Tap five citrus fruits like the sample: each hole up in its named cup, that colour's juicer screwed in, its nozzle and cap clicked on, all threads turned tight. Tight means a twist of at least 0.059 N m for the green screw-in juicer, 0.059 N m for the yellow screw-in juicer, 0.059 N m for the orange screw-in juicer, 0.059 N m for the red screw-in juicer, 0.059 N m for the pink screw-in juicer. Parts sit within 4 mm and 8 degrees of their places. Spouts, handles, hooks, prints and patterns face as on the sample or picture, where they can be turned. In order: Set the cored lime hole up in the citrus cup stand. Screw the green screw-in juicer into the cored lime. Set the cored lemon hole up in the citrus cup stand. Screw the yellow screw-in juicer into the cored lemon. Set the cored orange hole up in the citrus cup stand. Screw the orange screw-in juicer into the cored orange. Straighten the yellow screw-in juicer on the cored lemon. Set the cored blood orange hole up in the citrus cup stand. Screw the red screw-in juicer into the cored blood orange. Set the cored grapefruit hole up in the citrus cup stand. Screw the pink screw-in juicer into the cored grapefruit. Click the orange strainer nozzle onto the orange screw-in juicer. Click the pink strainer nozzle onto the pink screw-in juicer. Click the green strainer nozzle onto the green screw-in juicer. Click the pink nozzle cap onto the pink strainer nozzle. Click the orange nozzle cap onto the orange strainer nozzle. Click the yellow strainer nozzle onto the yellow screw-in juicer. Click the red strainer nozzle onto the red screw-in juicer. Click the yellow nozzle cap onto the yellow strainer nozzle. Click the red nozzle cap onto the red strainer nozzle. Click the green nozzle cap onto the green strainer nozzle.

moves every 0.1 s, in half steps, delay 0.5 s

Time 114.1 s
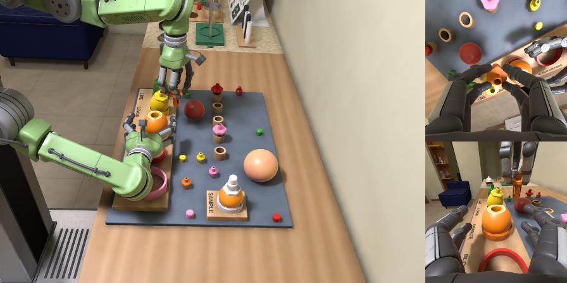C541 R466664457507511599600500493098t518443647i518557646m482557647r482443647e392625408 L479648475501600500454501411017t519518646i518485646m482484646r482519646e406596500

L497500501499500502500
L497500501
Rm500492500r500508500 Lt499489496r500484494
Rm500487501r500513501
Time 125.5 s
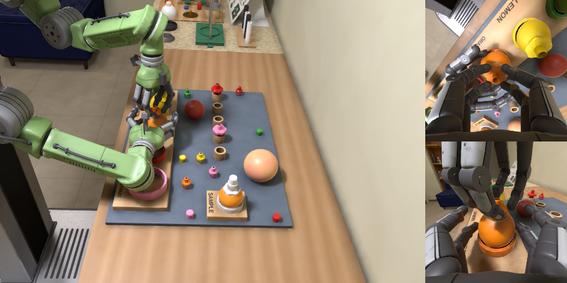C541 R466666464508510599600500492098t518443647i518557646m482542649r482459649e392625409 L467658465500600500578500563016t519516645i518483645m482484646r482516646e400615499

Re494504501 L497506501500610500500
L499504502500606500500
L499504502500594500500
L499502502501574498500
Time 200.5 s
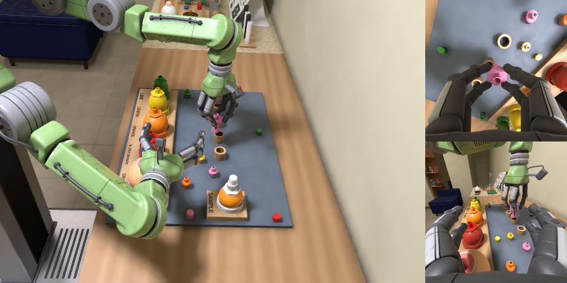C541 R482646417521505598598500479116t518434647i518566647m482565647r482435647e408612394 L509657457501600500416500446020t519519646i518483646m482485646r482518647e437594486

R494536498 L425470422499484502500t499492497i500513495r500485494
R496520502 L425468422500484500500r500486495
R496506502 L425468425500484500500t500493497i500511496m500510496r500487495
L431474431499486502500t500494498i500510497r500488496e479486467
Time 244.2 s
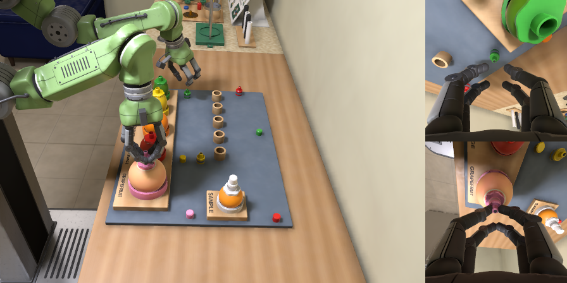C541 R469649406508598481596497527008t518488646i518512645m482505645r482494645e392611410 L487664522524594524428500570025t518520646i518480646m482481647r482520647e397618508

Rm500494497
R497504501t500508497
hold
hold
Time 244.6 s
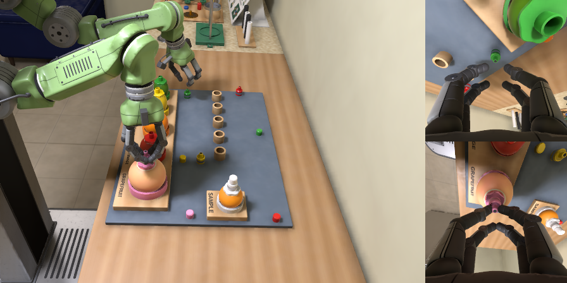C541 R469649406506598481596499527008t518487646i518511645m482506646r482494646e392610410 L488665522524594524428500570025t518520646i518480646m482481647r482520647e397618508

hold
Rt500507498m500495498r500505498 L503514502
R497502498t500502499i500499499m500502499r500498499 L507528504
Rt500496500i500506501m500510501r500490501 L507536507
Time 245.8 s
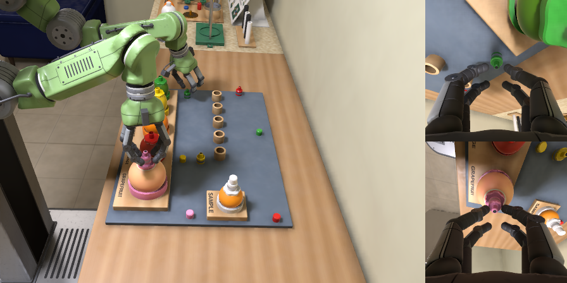C541 R469649406506598481596500527020t518482647i518517647m482517646r482483646e392610410 L491673523524594525428500570025t518520646i518480646m482481647r482520647e399620508

Re504498501
hold
hold
Lt500498500i500503500m500503500r500497500
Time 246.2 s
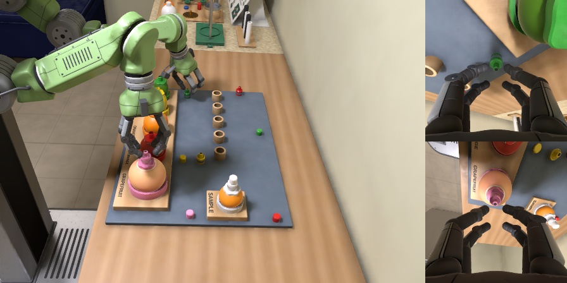C541 R469642406506598480596500527022t518481647i518519647m482519646r482481646e393607410 L491674524524594525428500570025t518520646i518480646m482481647r482520647e399621508

Lt500495500i500505500m500505500r500495500
Lm500505500r500495500
Lt500496500i500505500m500505500r500495500
Lt500496500i500505500m500505500r500495500
Lt500496500i500505500m500505500r500495500
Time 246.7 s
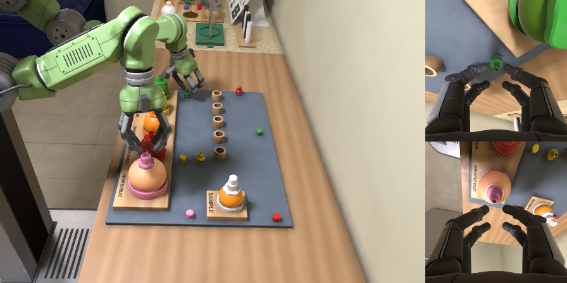C541 R469640406506598480596500527022t518481647i518519647m482519646r482481646e393606410 L491674524524594525428500570025t518520646i518480646m482481647r482520647e399620508

Lt500496500i500505500m500505500r500495500
Li500502500m500506500r500495500
Lt500501500i500500499m500506500r500495500
Lt500499499i500503499m500501499r500499499
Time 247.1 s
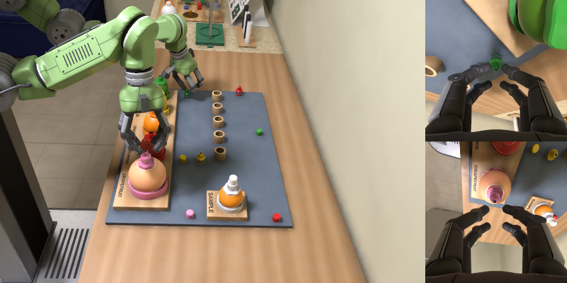C541 R469640406506598480596500527022t518481647i518519647m482519646r482481646e393606410 L491674524524594524428500570015t518516646i518484647m482486647r482515647e399620508

Lt500495498i500508497m500505497r500495497
Lt500491497i500512496m500509495r500491495
hold
Li500512495
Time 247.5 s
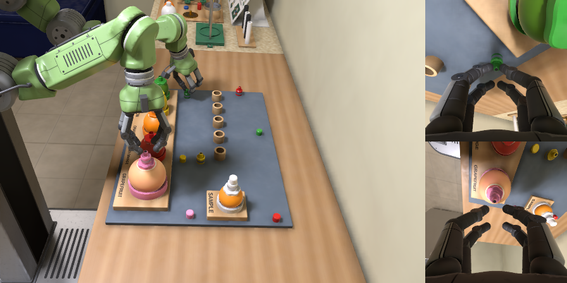C541 R469640406506598480596500527022t518481647i518519647m482519646r482481646e393606410 L491674524524594524428500570009t518512647i518487647m482491647r482509647e399620508

Lt501494498i500513495
hold
hold
R514514490496496499500t500496500i500504500m500504500r500496500 L497482501
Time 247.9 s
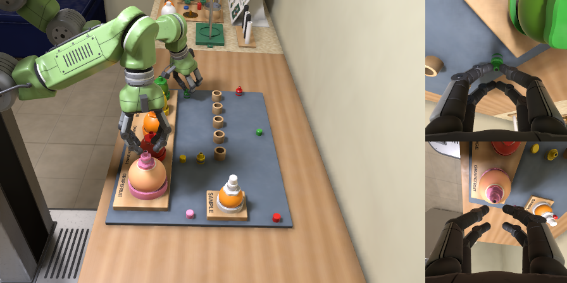C541 R469640406506598480596500527022t518481647i518519647m482519646r482481646e393606410 L491674524524594524428500570008t518512646i518488647m482494646r482507646e399620508

R533530476494490498500 L492462497500496500500
R553548463492484497500m500503500 L480442494500486500500
R566558455491480496500e538540496 L464434489500478500500
R572564449489478495500 L449426483500468500500
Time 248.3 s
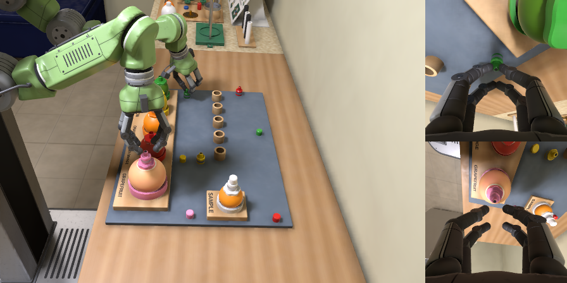C541 R469640406506598480596500527022t518481647i518519647m482519646r482481646e393606410 L491674524524594524428500570007t518511646i518487647m482495646r482506645e399620508

R572566449487476494500 L439420479499460502500
R563568455488478492500 L433418478501458503500
R550568464490482493500 L434424481501458503500
R530560479 L442442483501462503500
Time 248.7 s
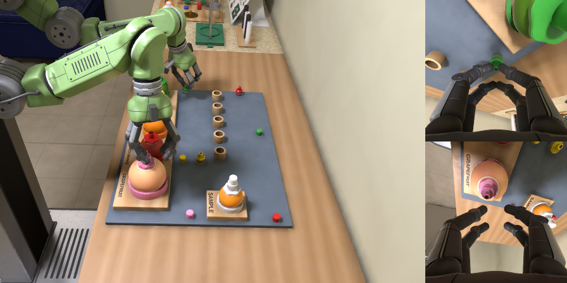C541 R475646402508597477594500533030t518477647i518523647m482523646r482478647e398611411 L489668523523594525426500567007t519511646i518488647m482495646r482506645e398619508

R513546492e503508499 L451464487500468500500e487480498
R501526498499498497500 L468494491500480500500e491500499
L483516496499490502500
R497500501 L496518499
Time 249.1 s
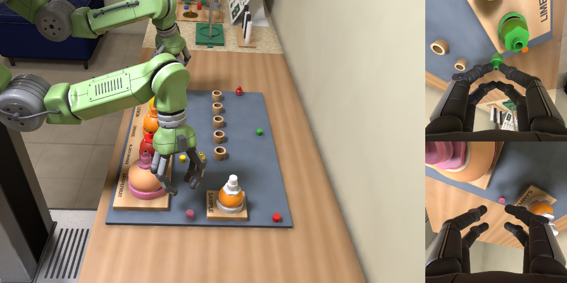C541 R491660392514595472588501547030t518477647i518523647m482523647r482477647e407618410 L477652519516594530411500546007t519511647i518488647m482495646r482506645e393612507

hold
Lt499493497i501511495
Li501511495
Li501511495
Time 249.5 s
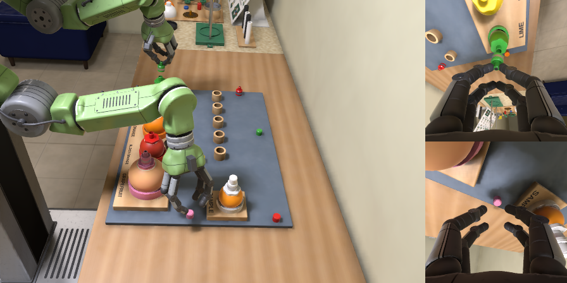C541 R495670389516594470586501551030t518477647i518523647m482523647r482477647e408620409 L468644516510594533403501526007t519511647i518489647m482495646r482506645e389608507

Li502511495
Li502511495
Li502511495
Li501511495
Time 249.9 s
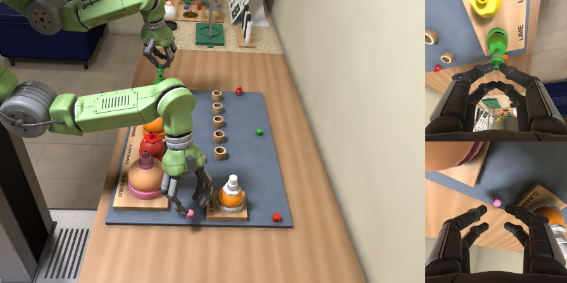C541 R495670389517594470586501551030t518477647i518523647m482523647r482477647e408621409 L467646516508594533403500525007t519511647i518489647m482495646r482506645e389609507

Li501511495
L497500501501500498500i501511495
L494504498502500494500i501511495
L491510499503500488500i501511495
L493512500502500489500i501511495
L496514499502500494500i501511495
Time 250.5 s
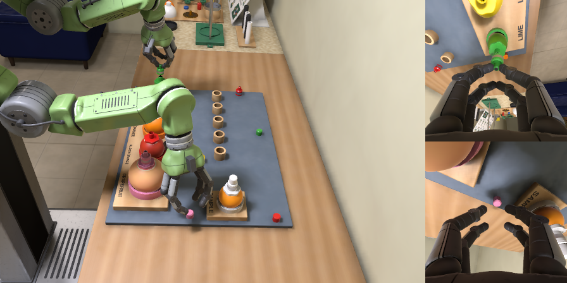C541 R495670389517594470586501551030t518477647i518523647m482523647r482477647e408621409 L467646516508594533403500525007t518511647i518489647m482495646r482506645e389609507

L498514499i501511495
L499514502i501511495
Li501511495
Li501511496
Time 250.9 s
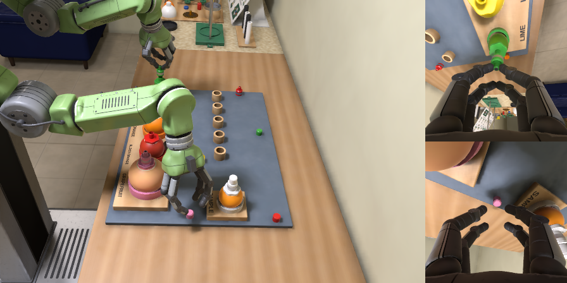C541 R495670389517594470586501551030t518477647i518523647m482523647r482477647e408621409 L467648516513593534403504525007t518511647i518489647m482495646r482506645e386610508

Li501511496
Li501511496
Li501511496
Li501511496
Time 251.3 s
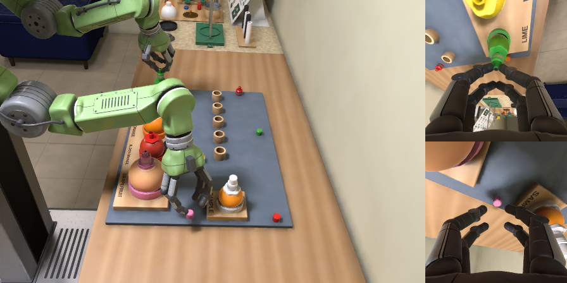C541 R495670389517594470586501551030t518477647i518523647m482523647r482477647e408621409 L467650516515593535403506525007t518511646i518488647m482495646r482506645e384612508

Li501511496
Li501511496
Li501511496
Li501511496
L497504501t500492496i501514494m500510495r500490495
L497512501t501486493i501522489m500518490r500482490
L496524502t501482491i501527486m500522487r500477487
L495532504m500522487
L495534504
L494542506
L494548506
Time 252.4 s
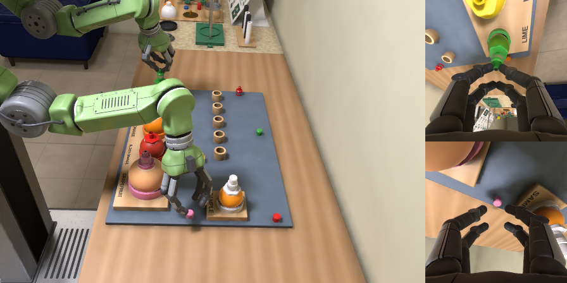C541 R495670389517594470586500551030t518477647i518523647m482523647r482477647e408621409 L467650516515593535403506525007t518511646i518488647m482495645r482506645e384612508

L492542504
L492540504
L495530504t500484493i500525489m500520489r500480490
L498518503t500489495i500519492m500514493r500486493
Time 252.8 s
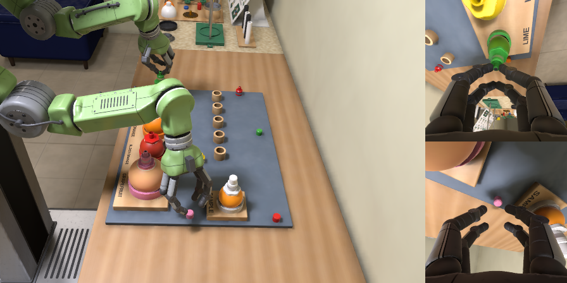C541 R495670389517594470586500551030t518477647i518523647m482523647r482477647e408621409 L467653516516593534403507525007t518511646i518488647m482495645r482505645e384613508

L499510502t500493498i500512496m500508497r500493497
L497504501t500494498i500511497m500506498r500494498
L496502499t500493498i500512496m500508497r500492497
Lt500492497i500513495m500510495r500491496
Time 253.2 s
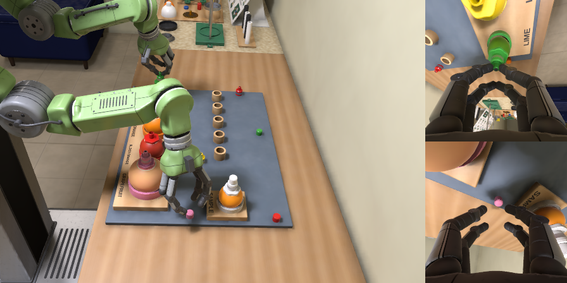C541 R494670389517594470586500551030t518477647i518523647m482523647r482477647e408621409 L467654516517593534403509524007t518511646i518488646m482495645r482505645e383614508

Lt500491496i500514494m500511494r500489495
Lt500490496i500516494m500512494r500488495
Lt500489495i500517493m500513494r500487494
Lt500488495i500518492m500514493r500486493
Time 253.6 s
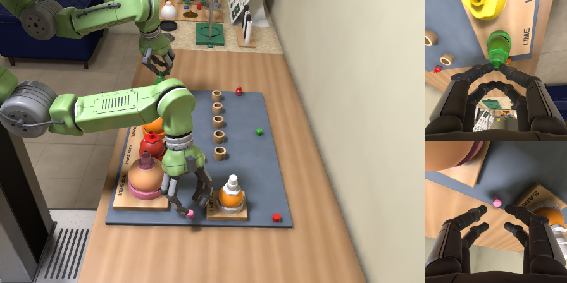C541 R495670389517594470586501551030t518477647i518523647m482523647r482477647e408621409 L467653516515593534403506525007t518511646i518488646m482494646r482506646e384613508

Lt500487494i500520491m500515492r500484492
Lt500486494i500521490m500517491r500483491
R500502500
R502514497 L496502502t500491495i500515493m500510494r500490494
R506526494 Lt500501499i500502498m500497499r500503499
R507532493 Lt500507500i500494500m500487501r500512501
R507530490 Lt500508501i500492501m500487502r500513502
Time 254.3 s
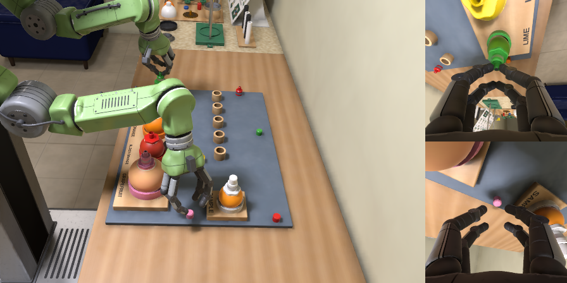C541 R495670389517594470586501551030t518477647i518523647m482523647r482477647e408621409 L467653516515593534403506525007t518511646i518489647m482495645r482506645e384613508

R504528491 Lt501507501i500491501
R503522492 L498494499t500503500i500496500
L498478499
R498504499 L497462501t500499500
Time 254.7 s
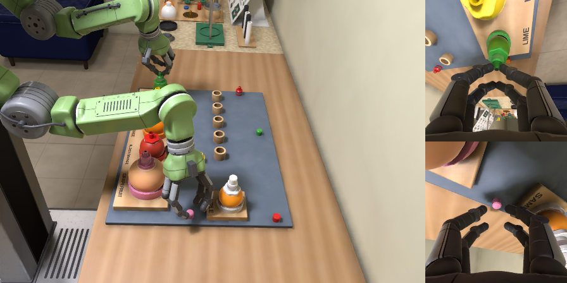C541 R496673388517594470586501551030t518477647i518523647m482523647r482477647e408621409 L467653516515593535403506525008t518513646i518488646m482493645r482507645e384613508

L499456502
L499464502
L498480499
L498494499
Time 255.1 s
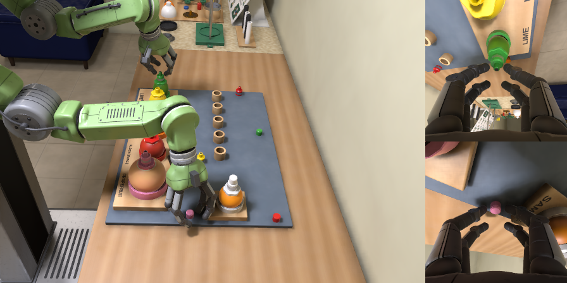C541 R497679386517594470586501551030t518477647i518523646m482523647r482477647e409622408 L467653516514593535403506525023t518520647i518481647m482482647r482519647e384613508

hold
hold
Rt500503500i500498500m500497500r500503500
Rt500508500i500492500m500492500r500508500
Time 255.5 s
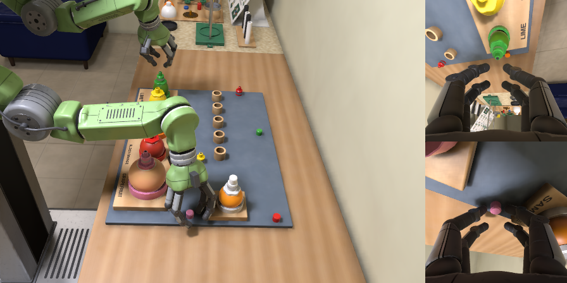C541 R497679386517594470586500551030t518477647i518523646m482523647r482477647e409623408 L467646516515593535403506525022t518519647i518481646m482481647r482519647e385610508

Rt500501500i500498500m500498500r500502500
Rt500505498i500492498m500493498r500507498
Rt500507497i500489496m500489496r500511496
Rt500508498i500490497
Rm500493498r500507498 L497498501
Rt500503500i500497500m500501501r500499501
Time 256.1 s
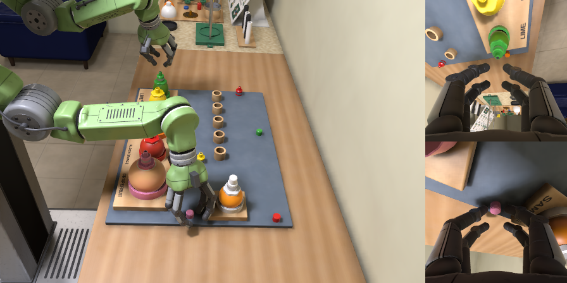C541 R497679386517594470586500551025t518480647i518521646m482520647r482480647e409623408 L467645516514593535403506525022t518519647i518481646m482481647r482519647e385610508

Rt500501500i500498500m500505502r500495502
R497496501 Lt500503500i500498500m500497500r500503500
R496480502r500497501 L503500499500498507500t500504500i500496500m500496500r500504500
R492458504t500503499i500496499m500499500r500501500 L508500498502498516500
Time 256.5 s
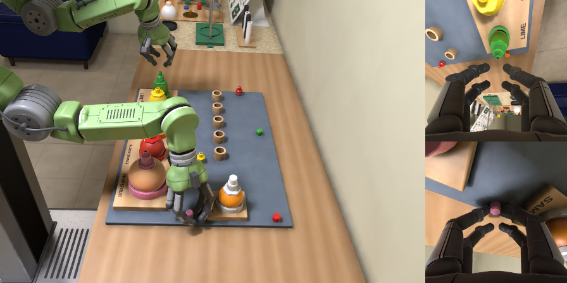C541 R497679386517594470586501551015t518484645i518515645m482510644r482490644e409623408 L467645516514593535403506525022t518519647i518481646m482481647r482519647e385610508

R480436513 L508506503502516518500
R465424525 L504512508502536518500
R450414536e467492507 L506518513500552519500e503506499
R441410543500500500500t500504499i500494499m500498500r500502500 L509518515494560520500
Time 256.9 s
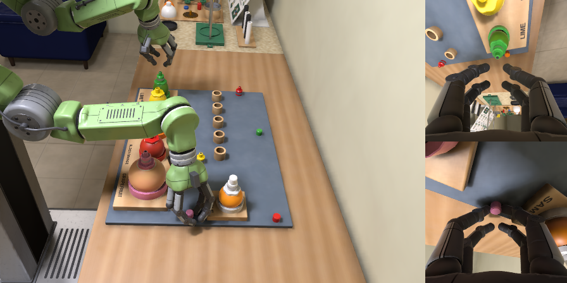C541 R497679386517594470586501551016t518484646i518516646m482512645r482488645e409623408 L467645516514593535403506525023t518519647i518481646m482481647r482519647e385610508

R440410544t500505498i500493498m500497499r500503499 L514520519489566521500
R441412543t500506498i500492497m500497499r500503499 L519520522482570520500
R443410544502500501500i500491497m500497499r500503499 L527520525474572519500
R444416542 L531520530466574519500
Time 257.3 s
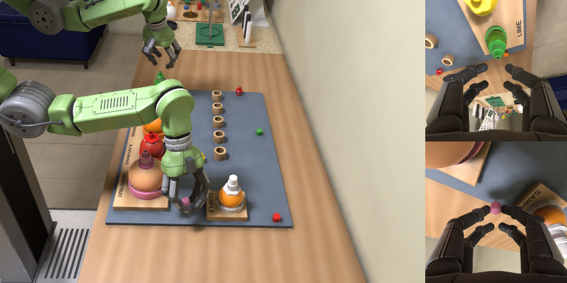C541 R495670388517594470586500551016t518484646i518516646m482511645r482489645e406620409 L468646517507593535405495531029t518523647i518477646m482478647r482523647e390609507

R449442538t500507498i500491497m500497499r500503499 L525520535458578513500
R454472534m500498499r500502499 L513520539452582504500
R470504521 L495520537449582490500
R486522507 L478520533451582480500
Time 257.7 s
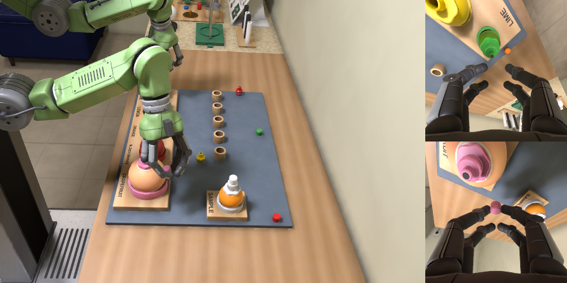C541 R482649398518594470586499551015t518485646i518515646m482509644r482491644e398617411 L471651520507597524434486574030t518523647i518477646m482477647r482523647e393610508

R494520501t500506498i500492497m500501500r500499500 L465520525455578470500
Rt500503499i500496499m500503501r500497501 L461520515461572465500
Rm500504502 L461522508469566463500
R498500499r500497501 L467522507476560463500
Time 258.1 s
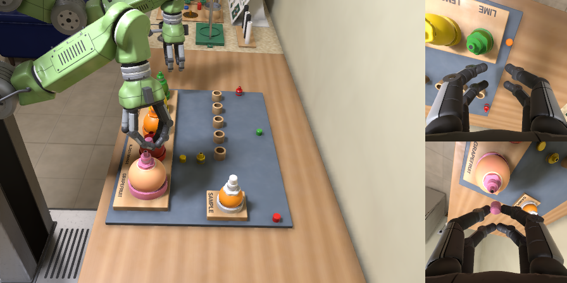C541 R471637406519594471586499551014t518485646i518515646m482507644r482493644e391610411 L476655526502600492483508598030t518523647i518477646m482477647r482523647e402610513

L474520507481558464500
L480520508484556466500e508500517
L486520510489552469500e511490517
Re502506501 L487520508495550471500e510492514
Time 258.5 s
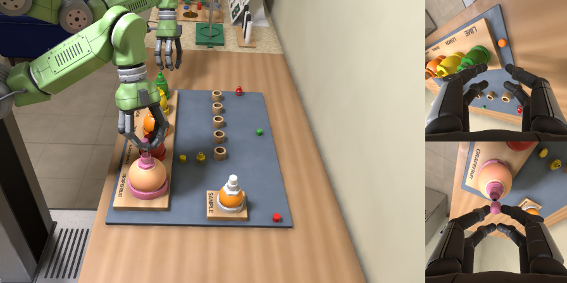C541 R470640407518594471586500551014t518485646i518515646m482508644r482492644e389611410 L471660531506591458541536584030t518523647i518477646m482477647r482523647e401613519

L484520506505546467500e496506499
Re503504499 L482518502510540466500e482522488
L483514501511534472500
L486512500509530479500
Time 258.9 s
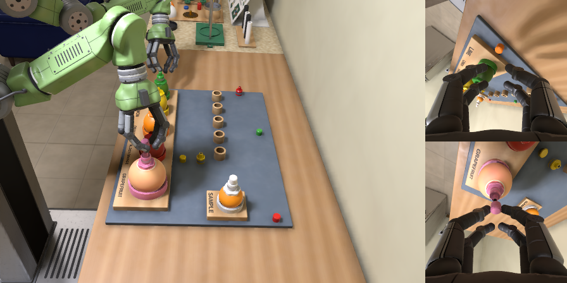C541 R470640407518594471586500551015t518485646i518515646m482511645r482490644e389611410 L465664532507581442579531553030t518523647i518477646m482477647r482523647e400615522

L493504500505518489500
hold
hold
L498500499500500500500
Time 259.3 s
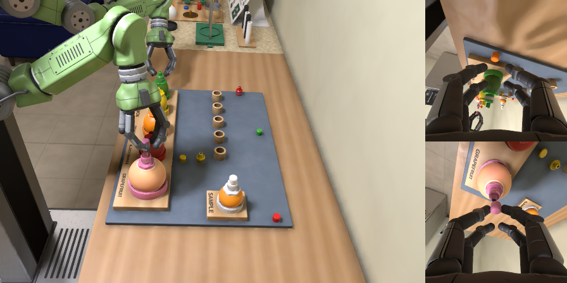C541 R470640407518594471586500551015t518485646i518515646m482511645r482490645e389612411 L463668534506580440597510523030t518523647i518477646m482477647r482523647e400616522

hold
hold
hold
hold
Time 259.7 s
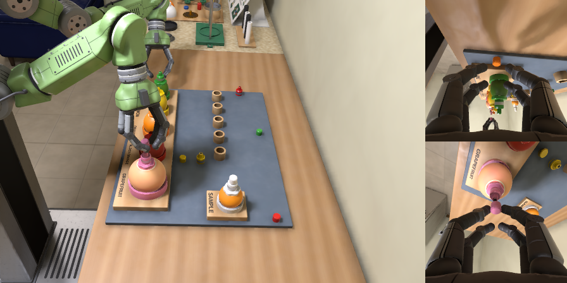C541 R470640407518594471586500551015t518485646i518515646m482511645r482489645e389612411 L461670534505582443600500510030t518523647i518477646m482477647r482523647e398618521

R497510498
R496520495
R495524497
R497520498
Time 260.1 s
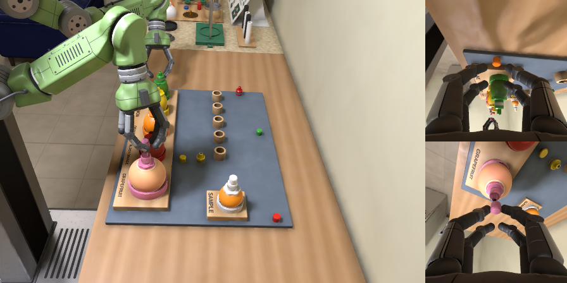C541 R470640407518594471586500551015t518485646i518515646m482511645r482489645e389612411 L461670534505582443600500510030t518523647i518477646m482477647r482523647e398619521

R498518499
R498516499
hold
hold
hold
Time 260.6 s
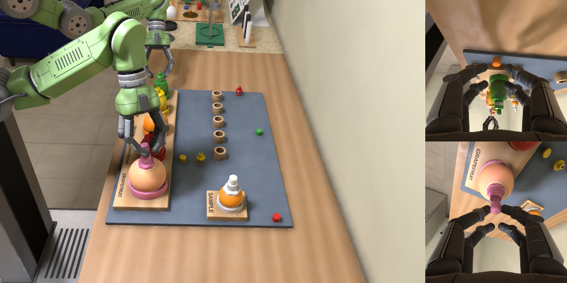C541 R469644406518594471586500551015t518485646i518515646m482511645r482489645e388614410 L461670534505582443600500510030t518523647i518477646m482477647r482523647e398619521

hold
hold
hold
hold
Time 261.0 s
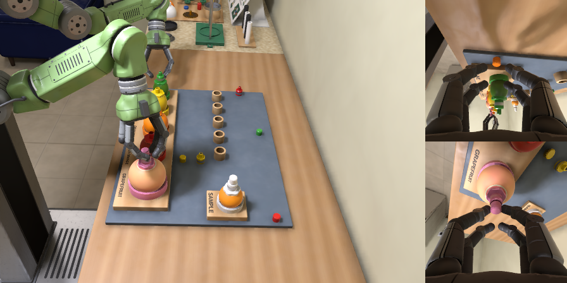C541 R469647406518594471586500551015t518485646i518515646m482511645r482489645e387615410 L461670534505582443600500510030t518523647i518477646m482477647r482523647e398619521

Rt500502500i500497499
R498498499t500501500i500499500
Rt500499500i500501500m500501500r500499500
R498496499t500498500i500502500m500502500r500498500
R497486501t500497500i500503500m500503500r500497500 L498498499
R497478501t500497500i500503500m500504500r500496500
R498476499m500506501r500495501
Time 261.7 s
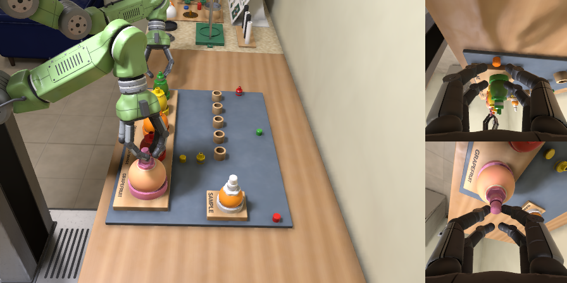C541 R469647406518594471586500551015t518485646i518515646m482511645r482489645e387615410 L461670534505582443600500510030t518523647i518477646m482477647r482523647e398619521

R498482499r500495502
R498490499m500504501r500495502
R497496501
Rm500502500
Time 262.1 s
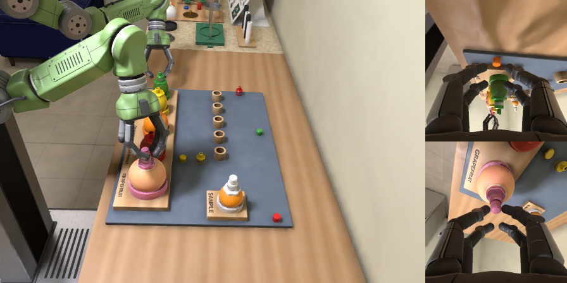C541 R469646407518594471586500551019t518482647i518517647m482513645r482488645e388615410 L461670534505582443600500510030t518523647i518477646m482477647r482523647e398618521

hold
Rm500501500r500499500
hold
hold
